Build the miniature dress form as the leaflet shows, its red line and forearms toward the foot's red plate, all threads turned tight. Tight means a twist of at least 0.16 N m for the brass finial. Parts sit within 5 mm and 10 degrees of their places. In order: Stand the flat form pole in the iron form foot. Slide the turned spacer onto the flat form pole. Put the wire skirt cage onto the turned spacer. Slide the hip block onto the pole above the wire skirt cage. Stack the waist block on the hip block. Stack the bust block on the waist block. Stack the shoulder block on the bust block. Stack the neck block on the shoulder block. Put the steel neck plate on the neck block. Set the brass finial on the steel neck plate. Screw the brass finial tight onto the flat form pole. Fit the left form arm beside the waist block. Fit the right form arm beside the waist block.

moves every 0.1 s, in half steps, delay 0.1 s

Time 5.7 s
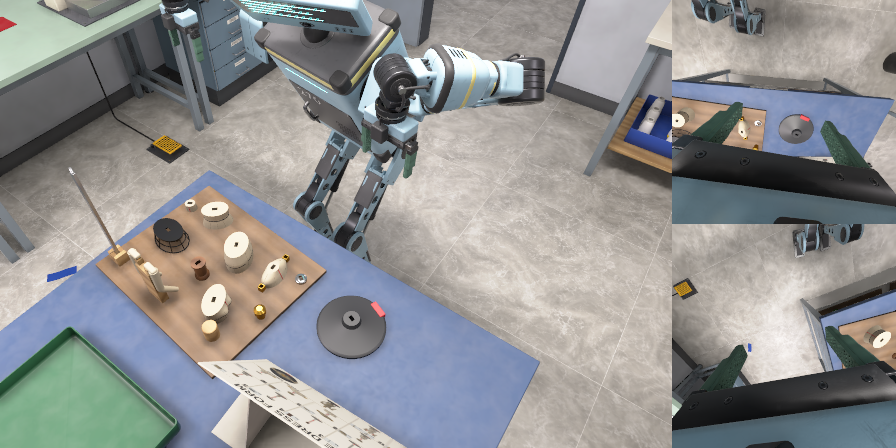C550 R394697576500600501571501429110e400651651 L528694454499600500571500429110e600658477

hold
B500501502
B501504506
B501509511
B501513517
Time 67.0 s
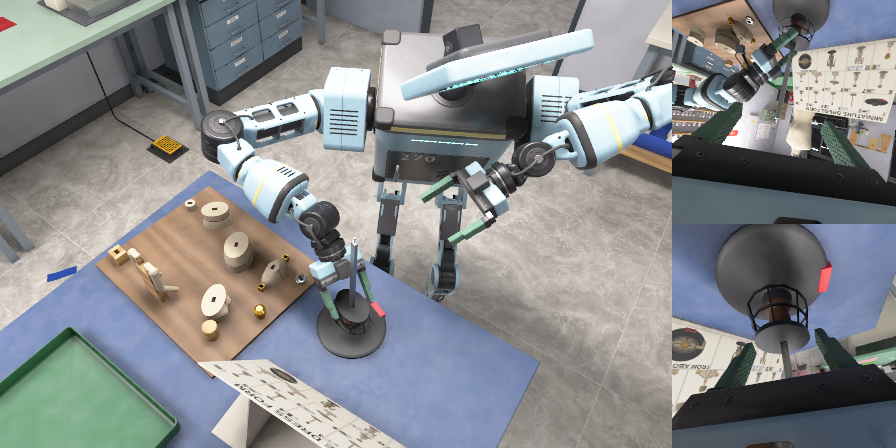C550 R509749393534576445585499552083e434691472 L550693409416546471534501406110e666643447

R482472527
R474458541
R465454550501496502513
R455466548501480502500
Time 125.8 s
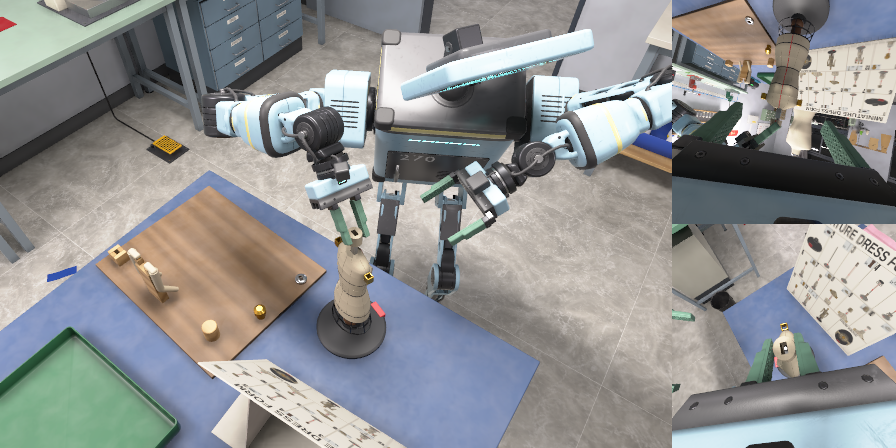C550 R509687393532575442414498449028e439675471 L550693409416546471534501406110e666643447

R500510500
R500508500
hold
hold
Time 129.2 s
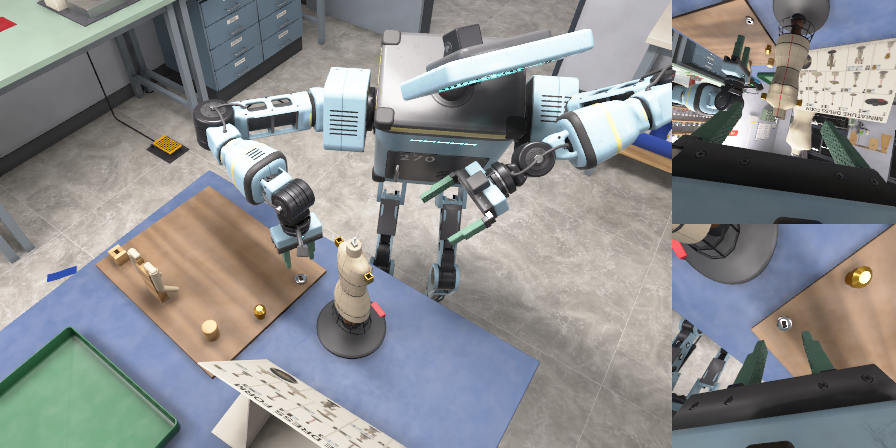C550 R477752427501600498410500457049e428693486 L549693409416546471534501406110e666643447

hold
hold
R500514500
R499532498e500498496
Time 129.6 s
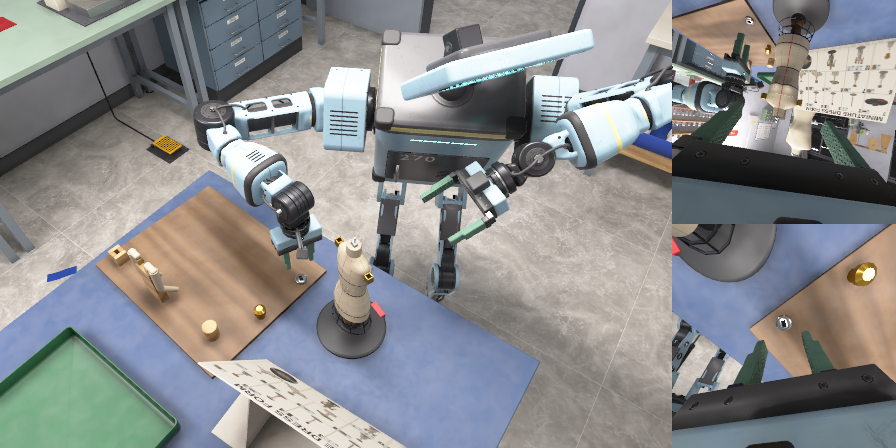C550 R477753427501600498410500457049e428694486 L550693409416546471534501406110e666643447

R499548498e502498495
R499554498e500504496
R499554503e500504496
R499546503e503500492
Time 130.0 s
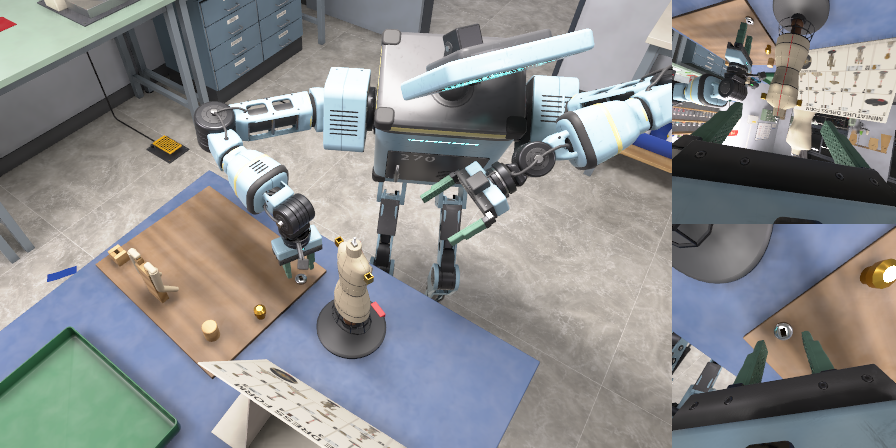C550 R477763427501600499410500456049e428694485 L550693409416546471534501406110e666643447

R499538498e503500492
R499532498e503498492
R500518500
hold
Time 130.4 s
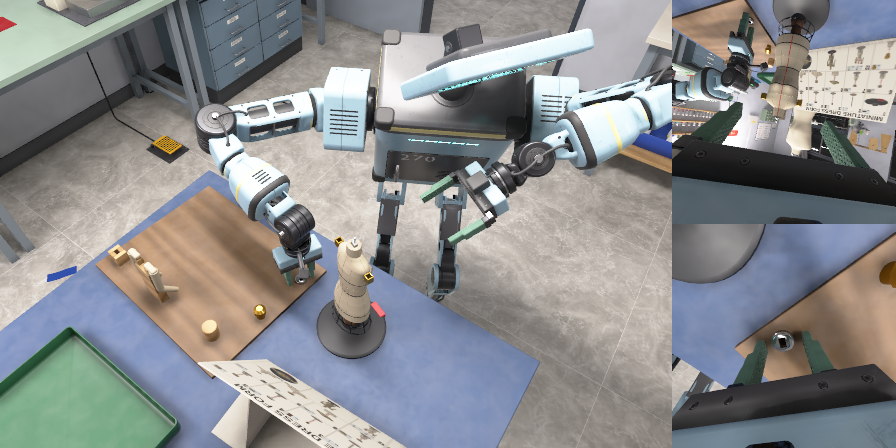C550 R476771427501600499410500456049e429694483 L550693409416546471534501406110e666643447

hold
R500500500500500500493
hold
R500500500500500500493
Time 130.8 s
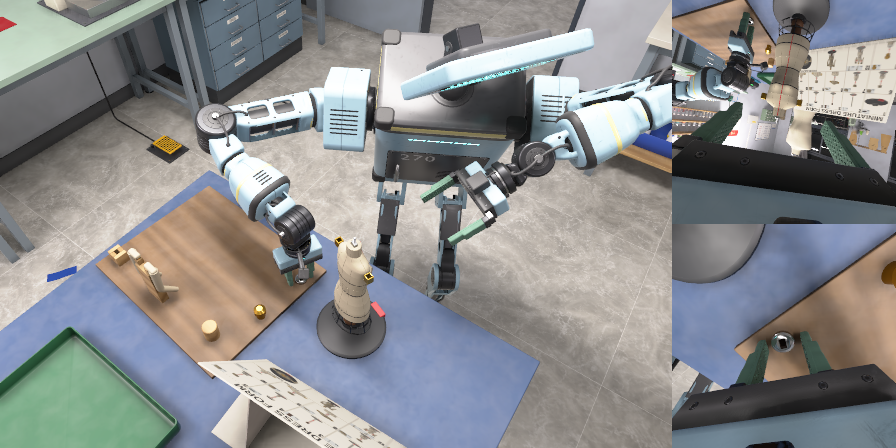C550 R477771427501600498410500456042e429694483 L550693409416546471534501406110e666643446

R500500500500500500493
R500500500500500500493
R500500500500500500493
R500500500500500500493
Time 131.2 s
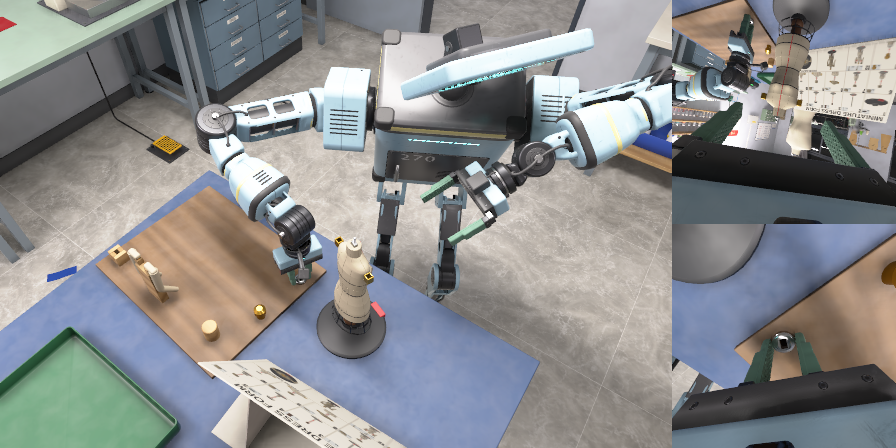C550 R477771427501600498410500456031e429694483 L550693409416546471534501406110e666643447

hold
R500500500500500500493
R500500500500500500504
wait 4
R500480500
R500454500
R500422500
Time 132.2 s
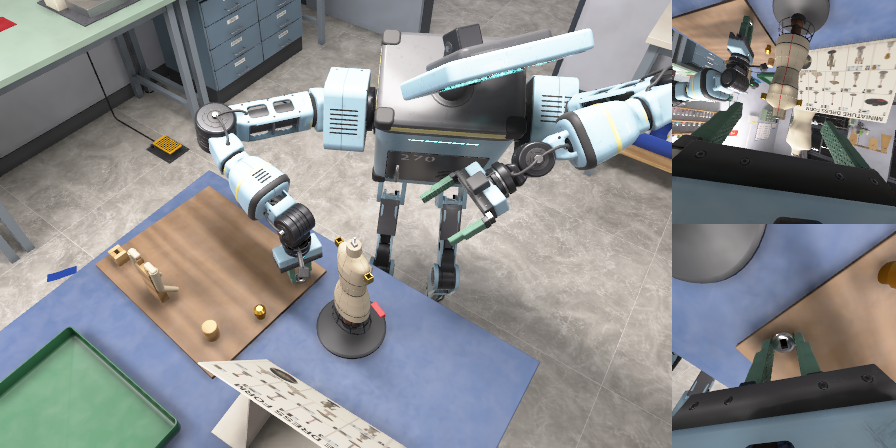C550 R477770427501600499410500456030e429693483 L549693409416546471534501406110e666643447

R500400500
R500382500
R500376500e501470511
R500374500
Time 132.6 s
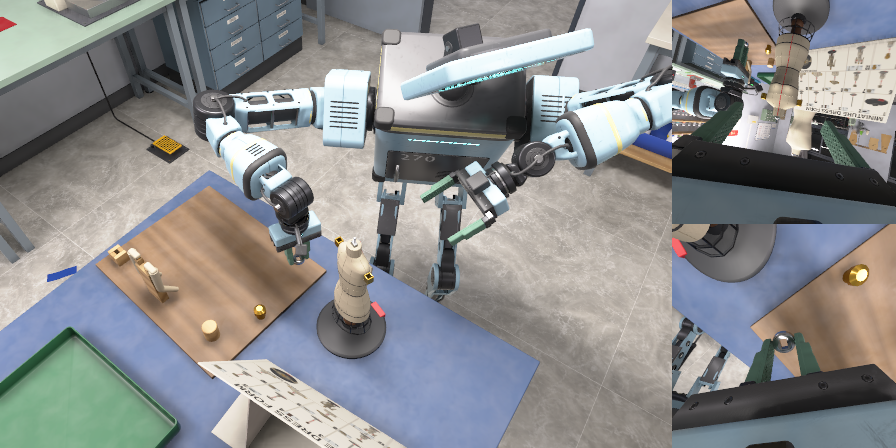C550 R477746427501600498410500456030e428687487 L550693409416546471534501406110e666643446

R500374500
R500372500
R500374500
R502380499e517458489
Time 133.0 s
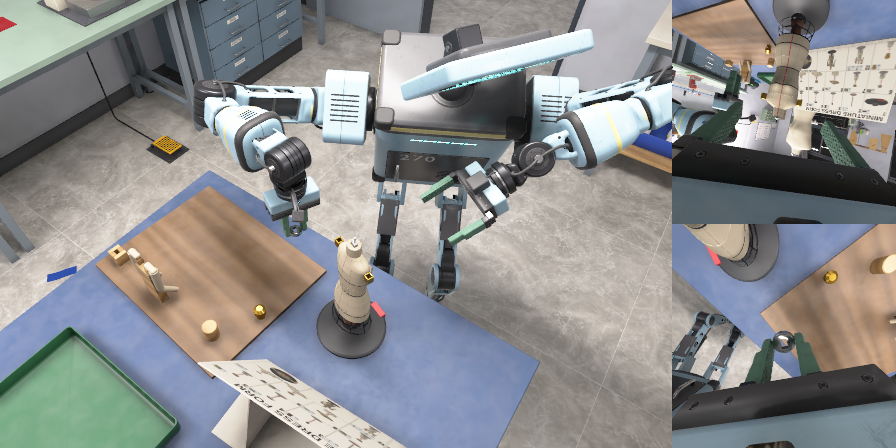C550 R476719427501600498410500457030e430679488 L550693409416546471534501406110e666643447

R502394499
R500420500
R500446500
R500474500
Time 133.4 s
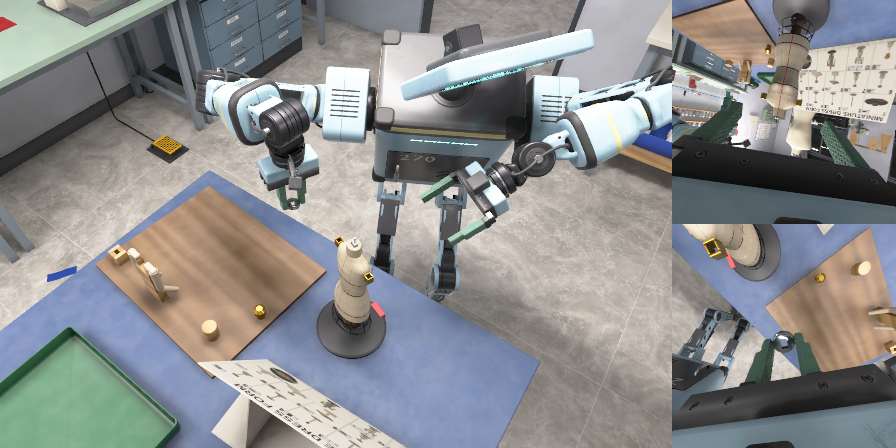C550 R477698427501600498410500457030e433670486 L550693409416546471534501406110e666643447

hold
hold
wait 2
B501500500
B508502500
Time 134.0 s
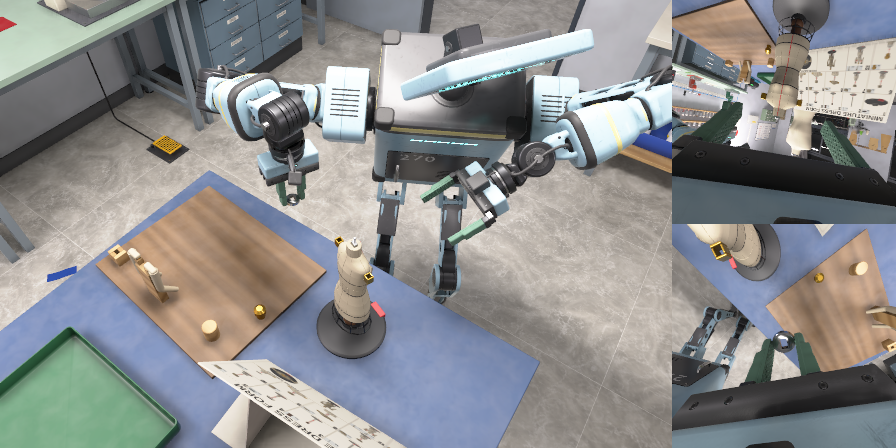C550 R477696427501600498410500457030e434669486 L550693409416546471534501406110e666643447

R499500498 B520507500
B534512500
B546515501
B554518501
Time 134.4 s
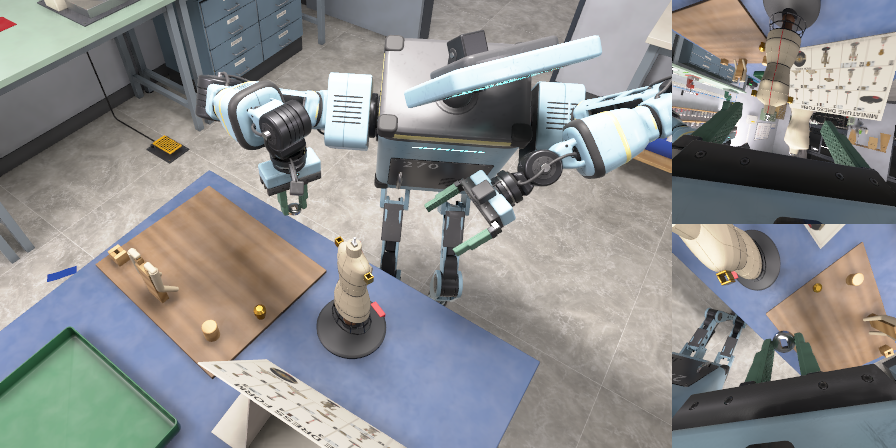C550 R478696420501600498410500457030e436669478 L551692403417546470534501406110e668643439

B556519501
B554518500
B548516500
B537512500
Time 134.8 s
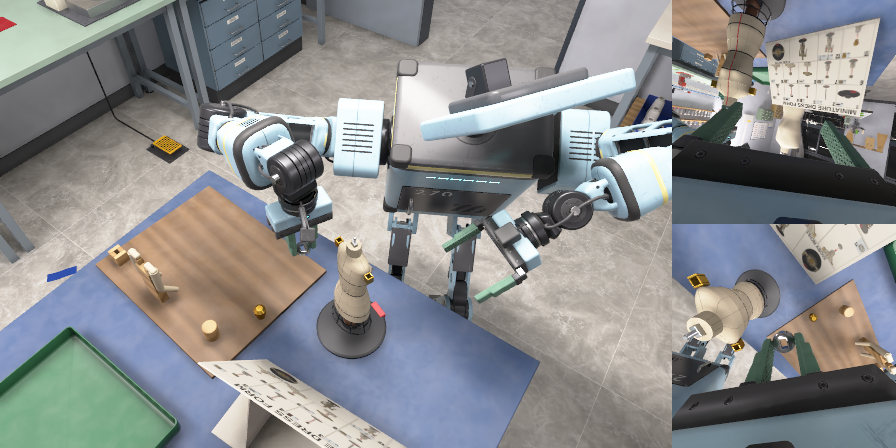C550 R484696392501600498410500456030e441669453 L557693374416546470534501406110e673643415

B524508501
hold
hold
hold
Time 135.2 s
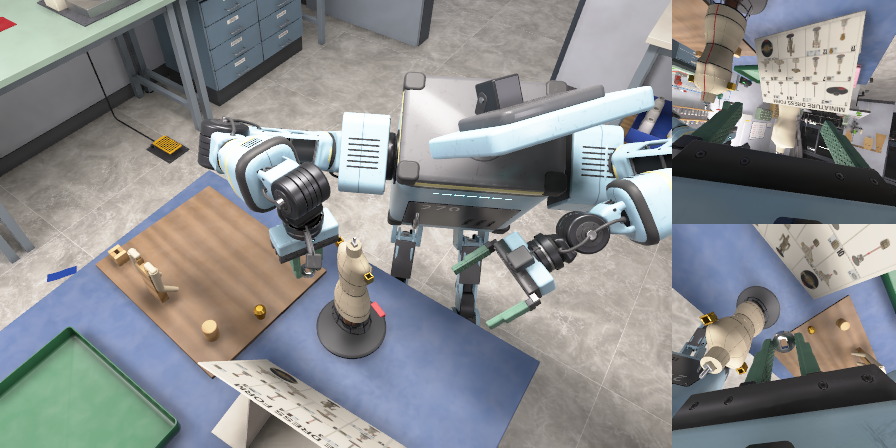C550 R486697382501600499410500456030e443668441 L559693365416546470534501406110e675643403

hold
hold
hold
hold
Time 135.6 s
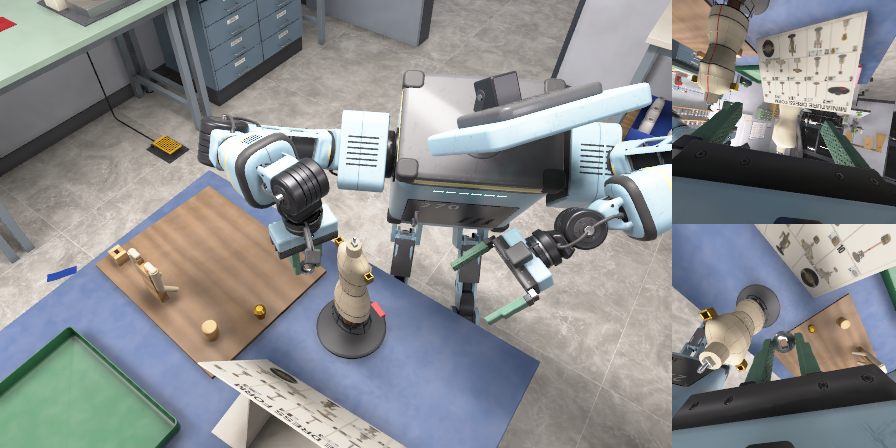C550 R486696383501600498410500456030e443669442 L559693366417546470534501406110e675643404

hold
hold
hold
R514486506500498500500
R531468516500496500500
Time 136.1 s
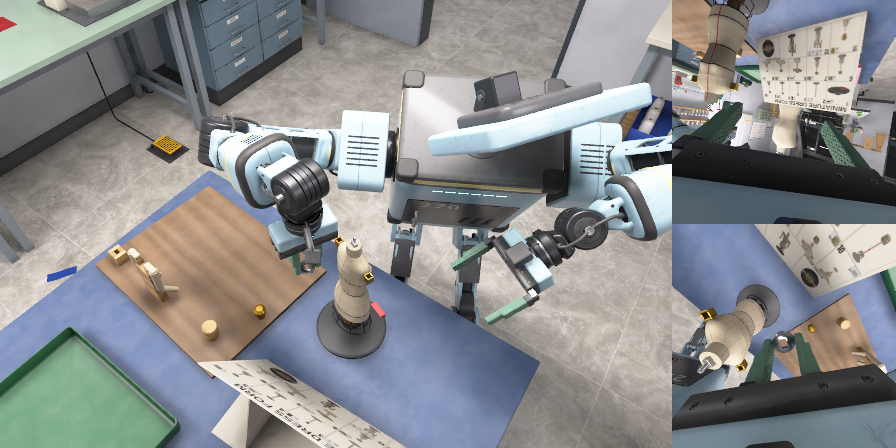C550 R486696383501600498410500456030e443669442 L559693366417546470534501406110e675643404

R554444526500494500500
R569428534500492500500
R577424537500492500500
R575434536500492500500
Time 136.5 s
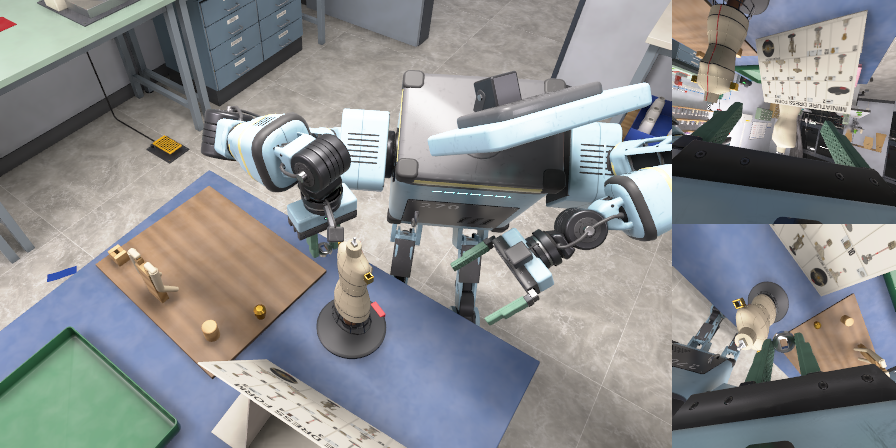C550 R496686388501600498412500452030e447661440 L559693366417546470534501406110e675643404

R555476528502494499500
R531522516502496499500
R512540505
R502534499e488520495
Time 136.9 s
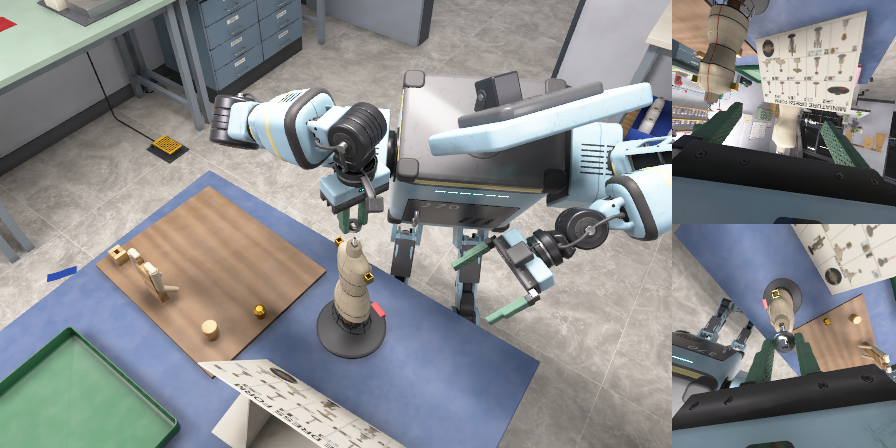C550 R508680394501600498414500448030e452654438 L559693366417546470534501406110e675643403

R500518500
hold
hold
hold
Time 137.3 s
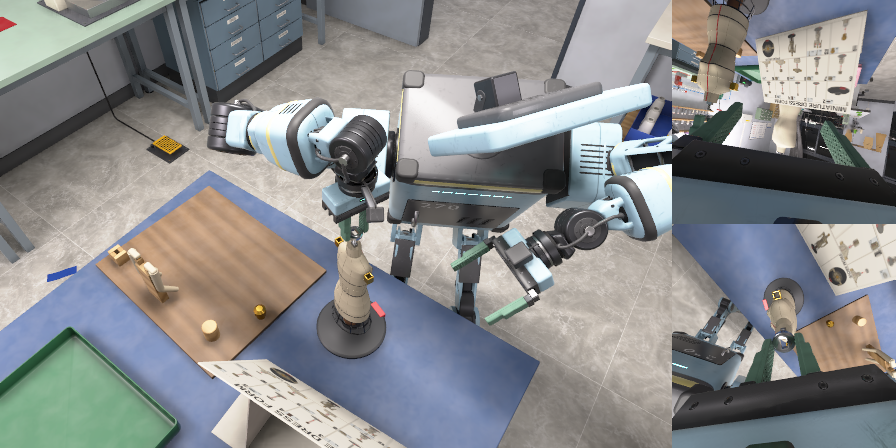C550 R508684394501600499414500448030e451657438 L559693366417546470534501406110e675643404

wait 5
R500502500
R500508500
R498510501
R498510501
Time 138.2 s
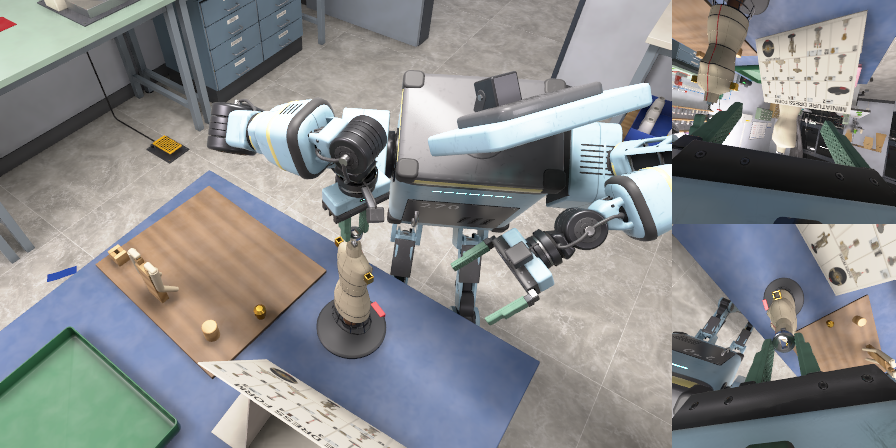C550 R509685394501600499414500448030e451657438 L559693366417546470534501406110e675643404

R500510500
R500512500
R500512500
R500510500
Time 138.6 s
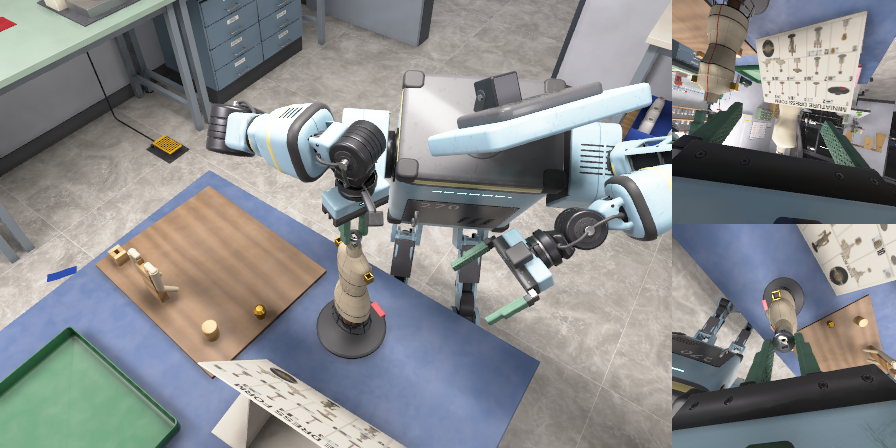C550 R508687394501600499414500448030e450658438 L559693366417546470534501406110e675643404

R500510500
R500510500
R500510500
R500510500
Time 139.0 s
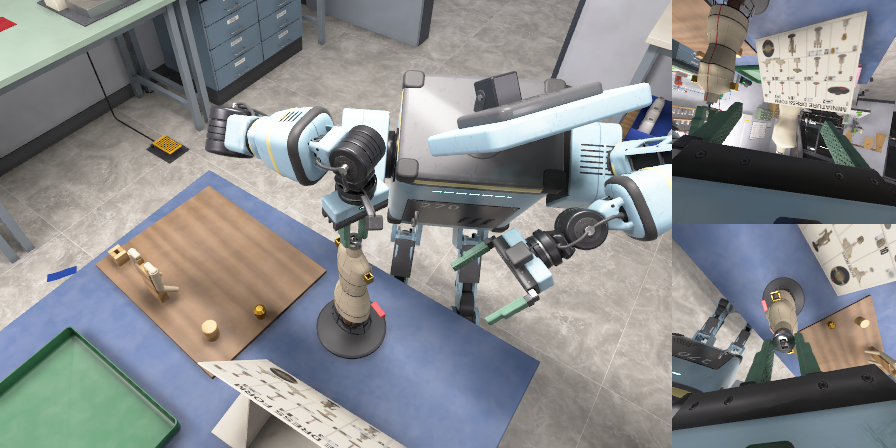C550 R508690394501600499414500448030e450659438 L559693366417546470534501406110e675643404

R500512500
R500512500
R500508500
hold
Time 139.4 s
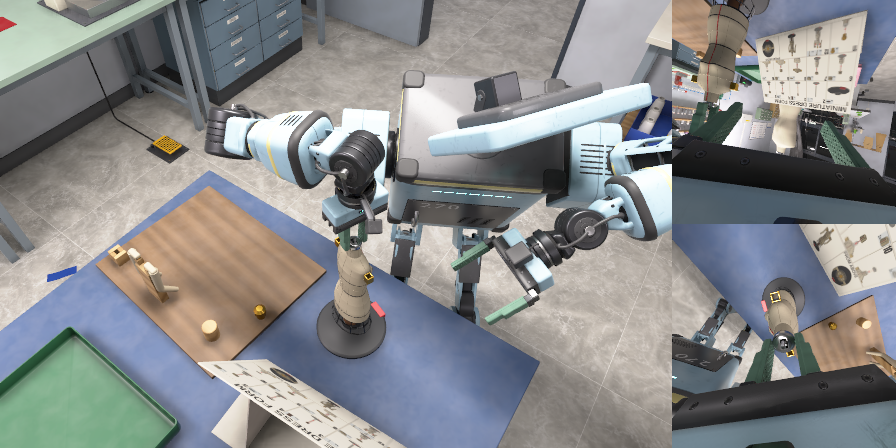C550 R508692394501600499414500448030e449660438 L559693366417546470534501406110e675643404

hold
R500500500
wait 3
R500500500500500500515
hold
hold
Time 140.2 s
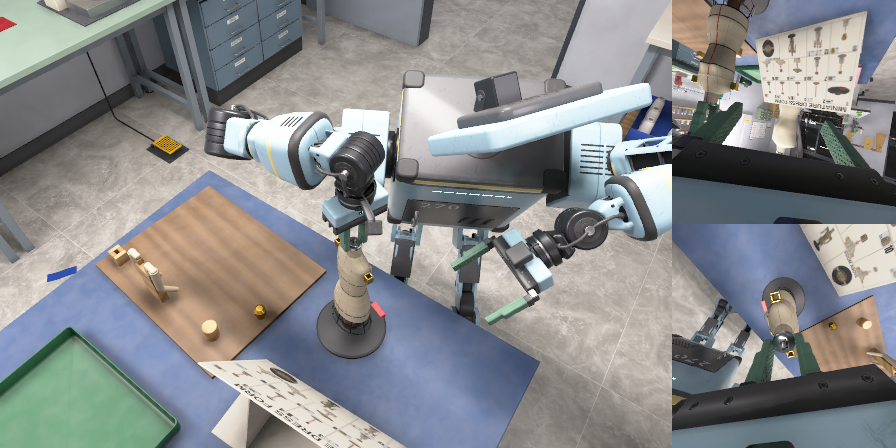C550 R508693394501600499414500448035e449660438 L559693366417546470534501406110e675643404

hold
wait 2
R500480500
R500456500
R502432499
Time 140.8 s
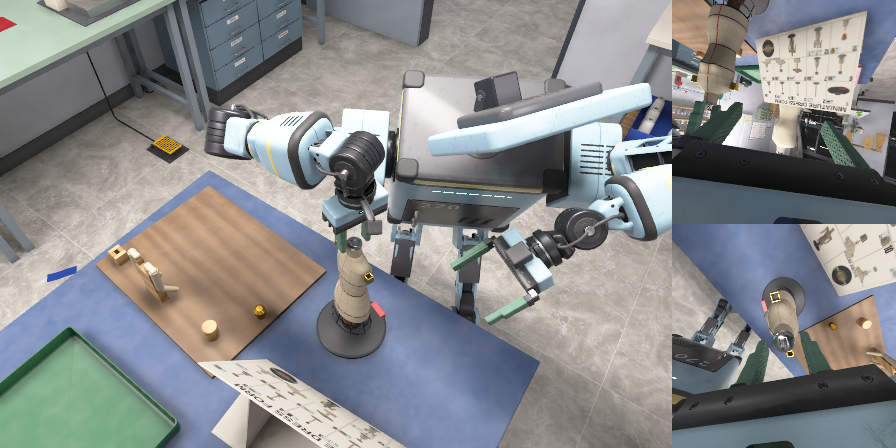C550 R508691394501600499414501448045e449659438 L559693366417546470534501406110e675643404

R500418500500502500503
R489410501500506500500
R474424502500514500500
R454492506500526500500
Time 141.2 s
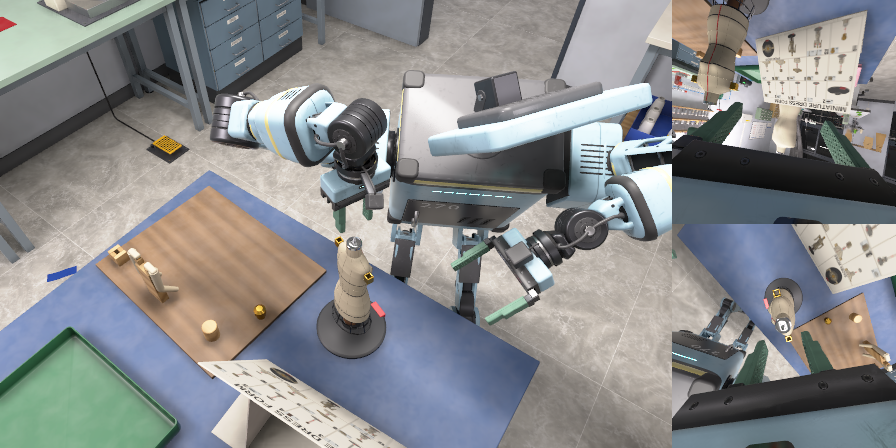C550 R507674394501600499413501450048e454653439 L559693366417546470534501406110e675643404

R436564506500536500500e450552530
R428604508500538500500e440574536
R429610507500538500500e444576540
R434606507500538500500e452574543
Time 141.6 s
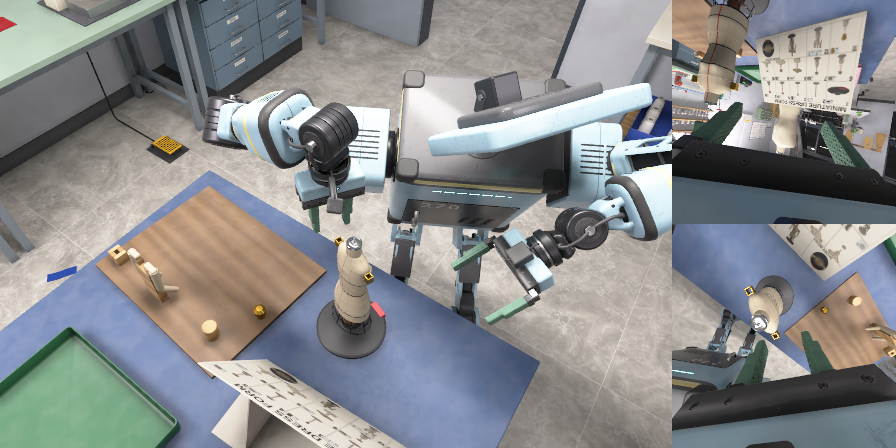C550 R495683396502600498404501472048e446661445 L559693366417546470534501406110e675643404

R435606509499538503500e458576544
R435608509499538503500
R434606507500538500500
R432606508500536500500
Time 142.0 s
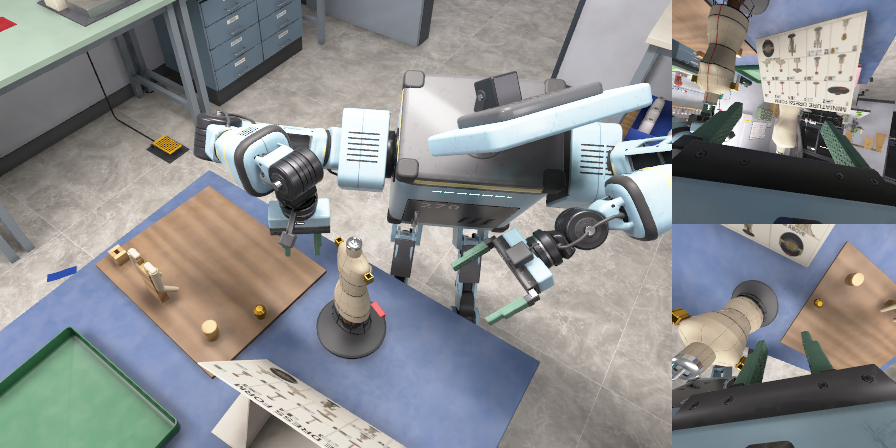C550 R481706397501600498400501500048e436677455 L559693366417546470534501406110e675643404

R434606507500536500500
R434608507500538500500
R434606507500538500500
R438598507498534501500
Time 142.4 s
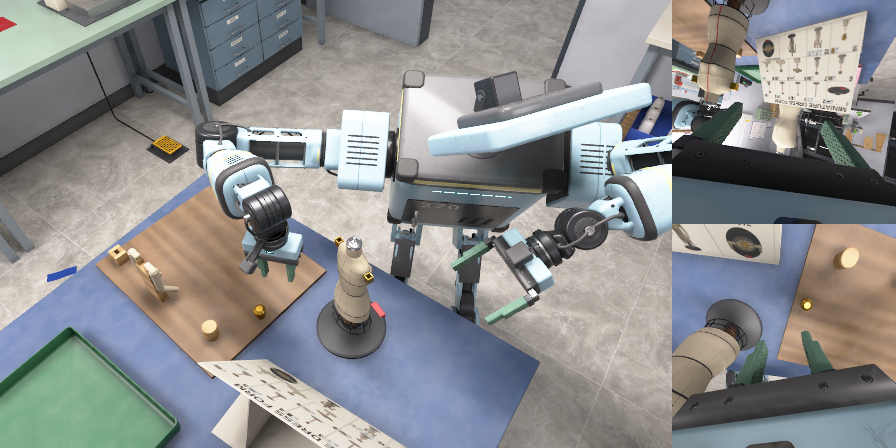C550 R467729399501600498404502527048e432692466 L559693366417546470534501406110e675643404

R447586507498530501500
R460564505498522501500
R472542503498514501500
R487520500500508500500
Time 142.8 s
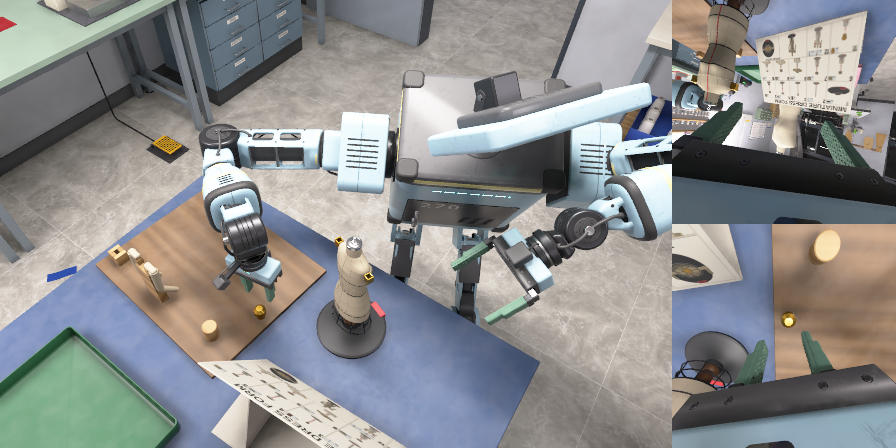C550 R455748400501600498412502548048e432701474 L559693366417546470534501406110e675643404

R497506499
R500500500
hold
hold
hold
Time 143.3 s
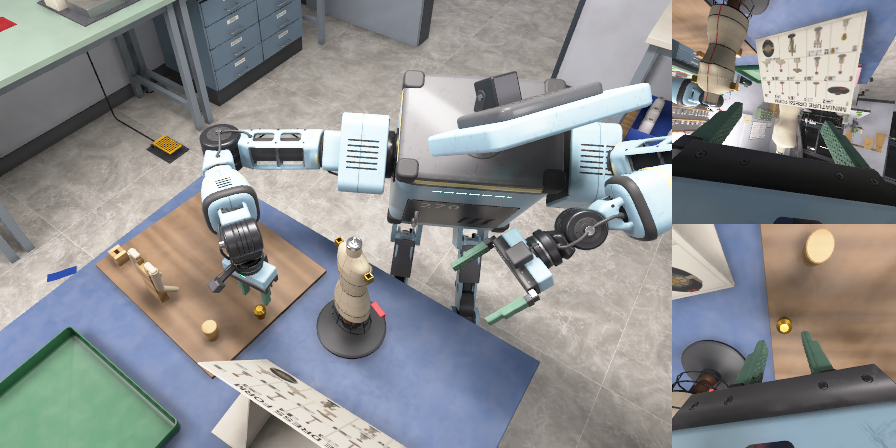C550 R454751400501600498414502551048e432702475 L559693366417546470534501406110e675643404

R500516500
R500532500
R500548500
R500556500
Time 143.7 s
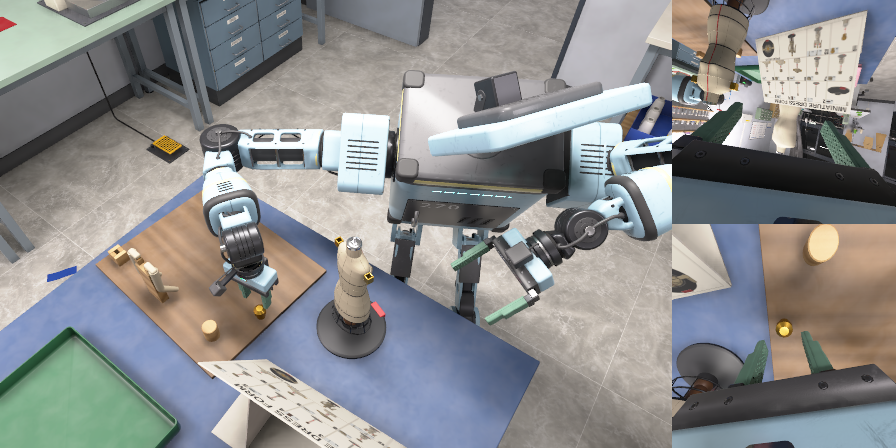C550 R454755400501600498414502551048e432703475 L559693366417546470534501406110e675643404

R500552500
R501546502
R500538500
R498530501
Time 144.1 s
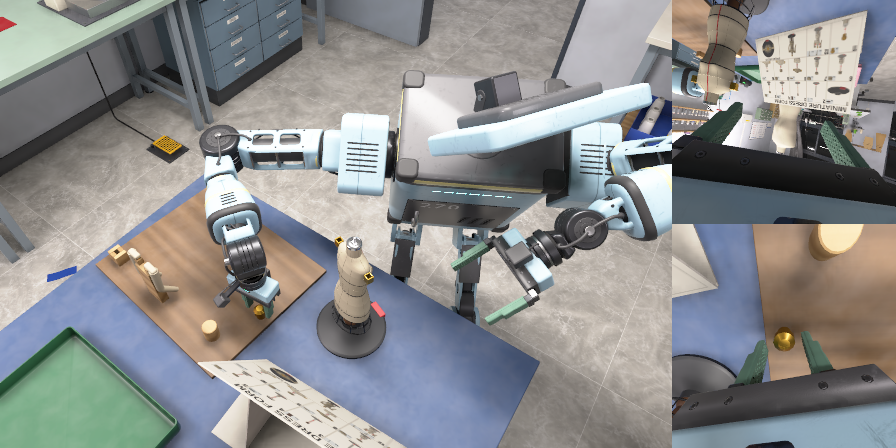C550 R454766400501600498414502551048e432703475 L559693366417546470534501406110e675643404

R500518500
R500506500
hold
R500500500501500502460
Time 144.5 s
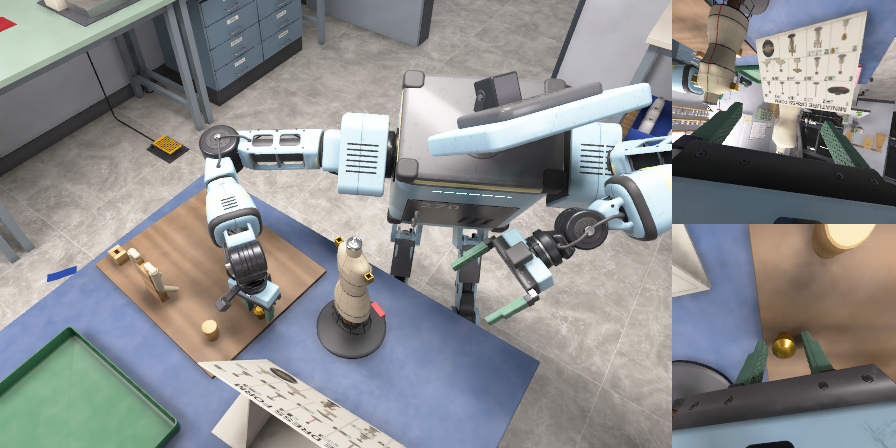C550 R454769400501600498414502551048e432703474 L559693366417546470534501406110e675643404

R500500500501500502460
R500500500500500500460
R500500500500500500470
hold
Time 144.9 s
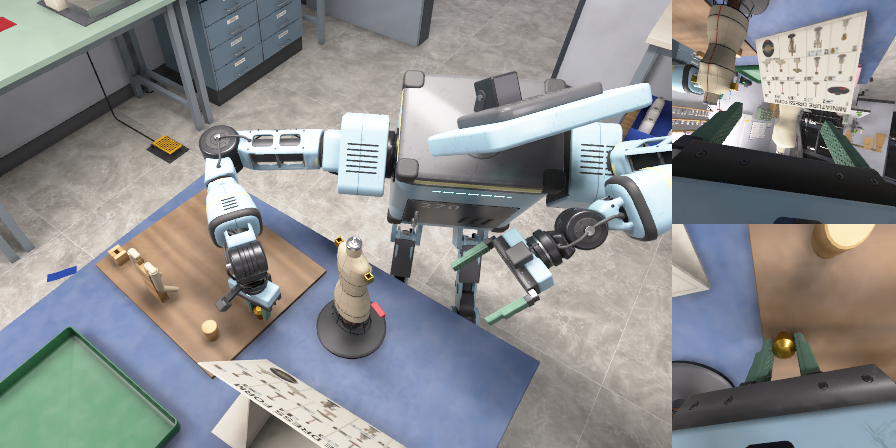C550 R454769400501600498414502551029e432703474 L559693366417546470534501406110e675643404

hold
R500478500
R500454500
R506424499500496500500
R514402497500490500500
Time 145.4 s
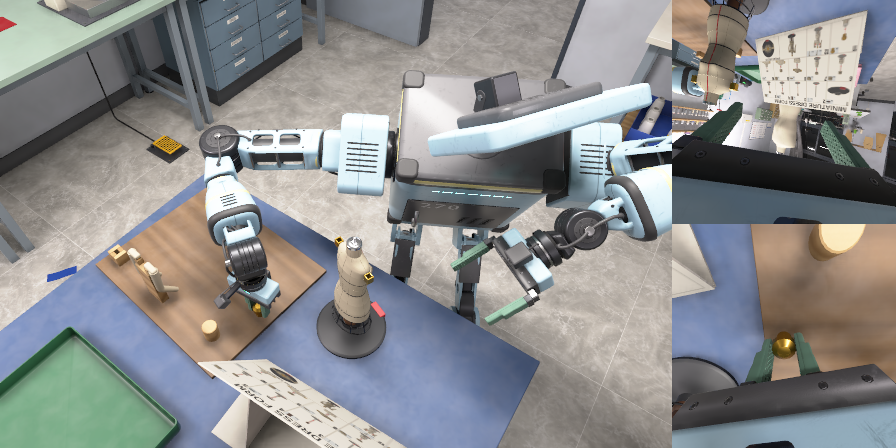C550 R454765400500600498414501551029e432703475 L559693366417546470534501406110e675643404

R533388494500478500500
R551388494500464500500
R566390493500454500500
R571394493502450499500e504440446
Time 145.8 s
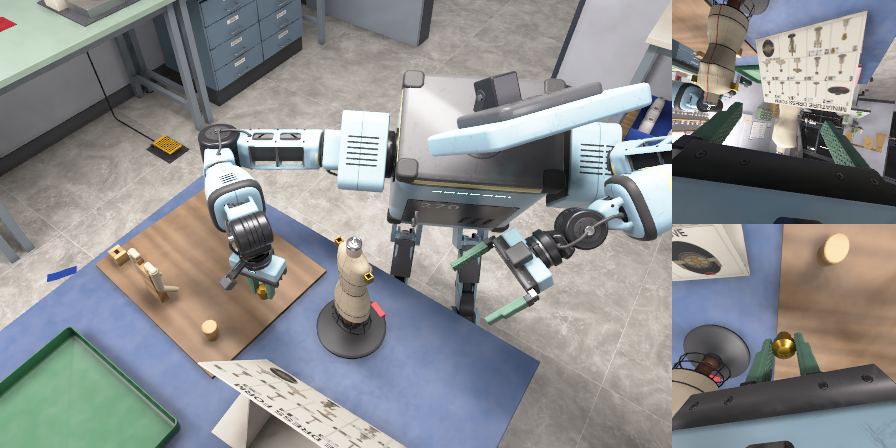C550 R460742400500600497407501536029e432699471 L559693366417546470534501406110e675643404

R572396492502450499500e509438444
R574396491500450500500e514434443
R573394489500450500500
R572394492502450499500
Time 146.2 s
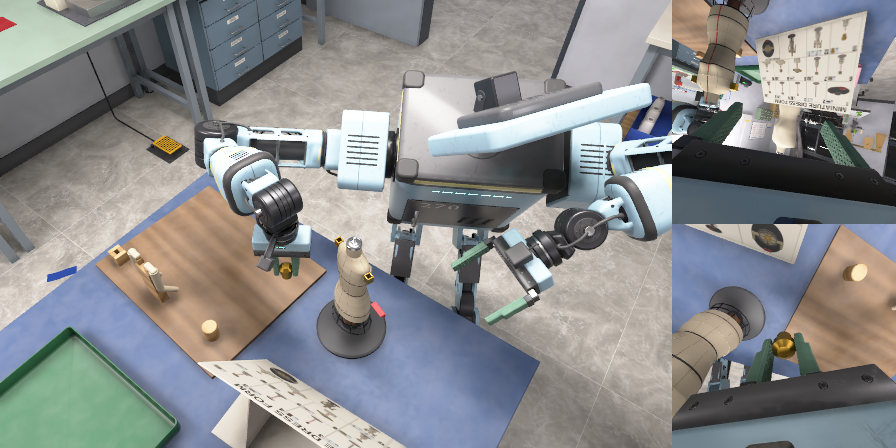C550 R475719398500600497400500500029e434685460 L559693366417546470534501406110e675643404

R572396492502450499500
R572396492500450500500
R574396491500450500500
R572396492500450500500e551432451
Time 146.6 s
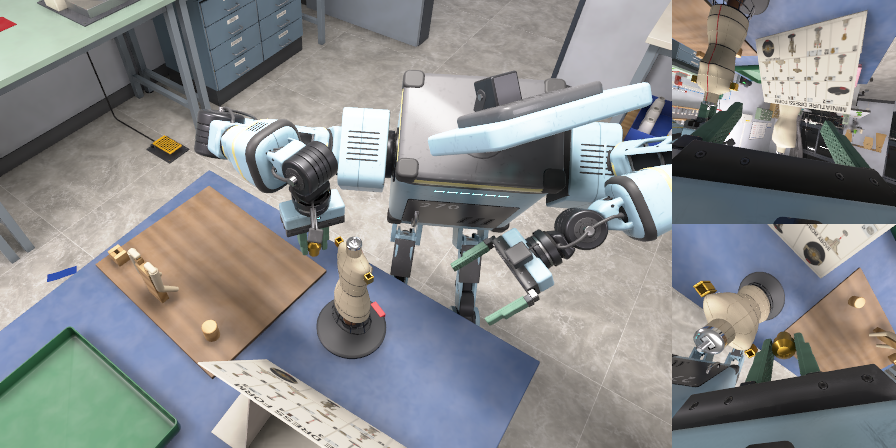C550 R491697396500600498407500464029e441668449 L559693366417546470534501406110e675643403

R568404492500452500500
R562420493500456500500
R545468495499470498500
R523520497499484498500
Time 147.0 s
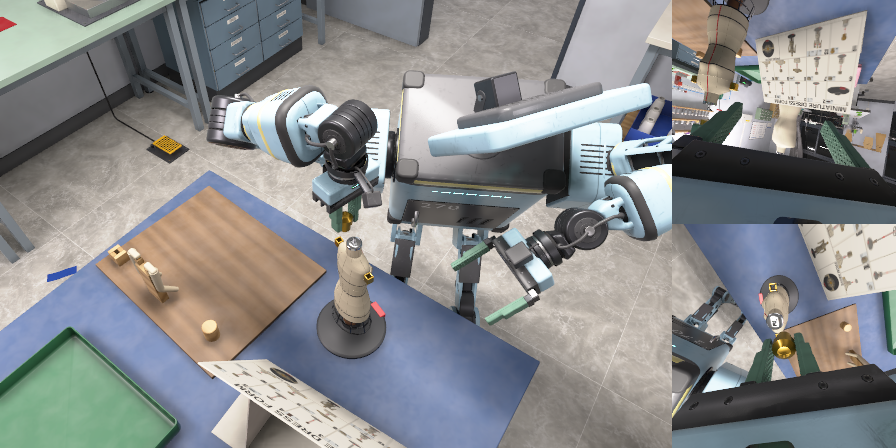C550 R505676395500600498426499433029e452654439 L559693366417546470534501406110e675643404

R506538499
R500530500500498500500
R500516500
R502506499
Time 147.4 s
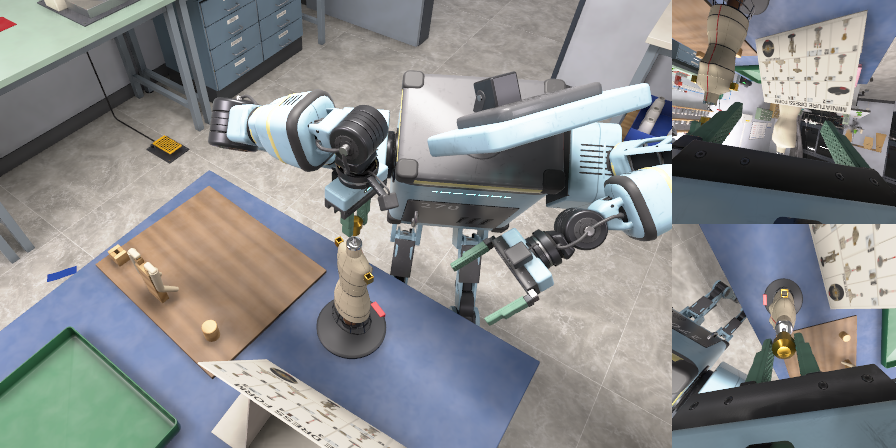C550 R508681394501600497431499428029e452655438 L559693366417546470534501406110e675643404

hold
hold
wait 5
R500502500
R500506500
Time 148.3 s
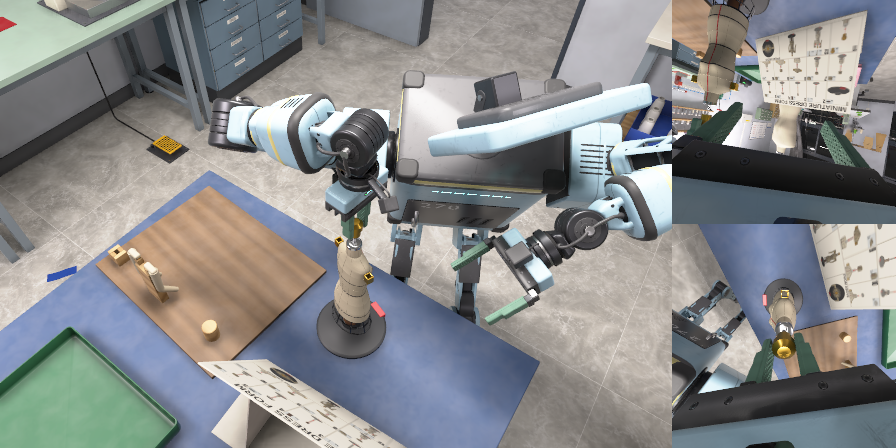C550 R509682394501600498431499428029e452656438 L559693366417546470534501406110e675643404

R498510501
R498512501
R500512500
R500510500
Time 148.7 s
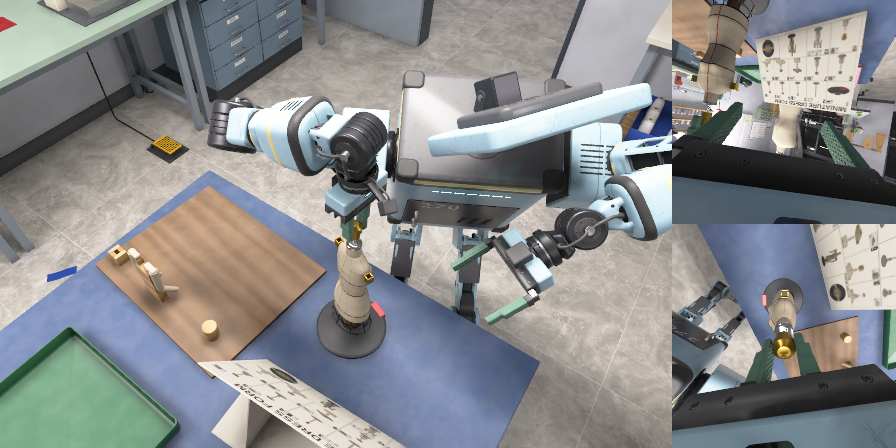C550 R509684394501600498431499428029e451656438 L559693366417546470534501406110e675643404

R500510500
R500510500
R500508500
R500504500
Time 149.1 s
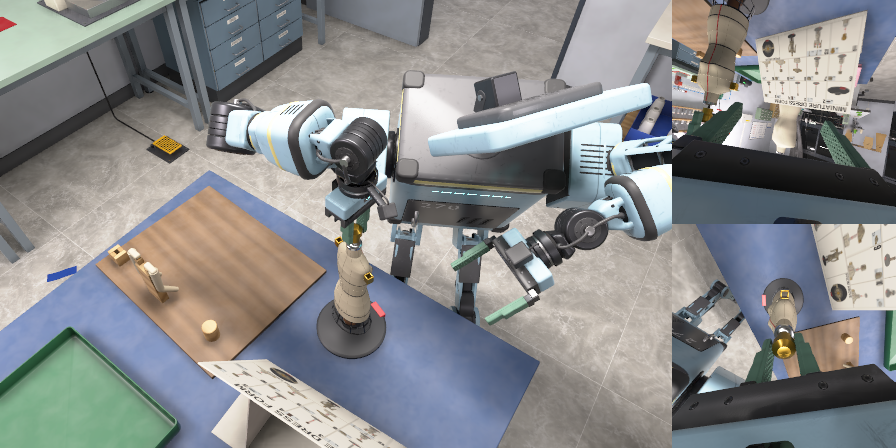C550 R509686394501600498431499428029e450657438 L559693366417546470534501406110e675643404

R500504500
R500504500
R500500500
hold
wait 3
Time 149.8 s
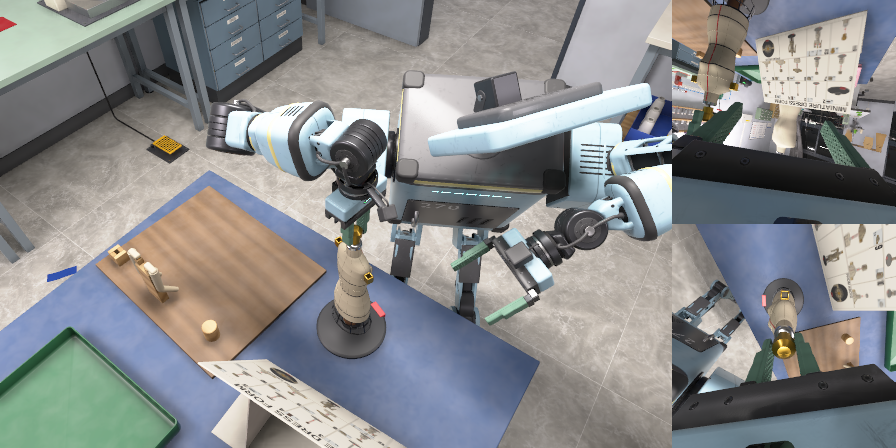C550 R509687394501600498431499428029e450657438 L559693366417546470534501406110e675643404

hold
R498500501500546500500
R498500501500592500500
R500500500500610500500
R500500500500610500500e506482515
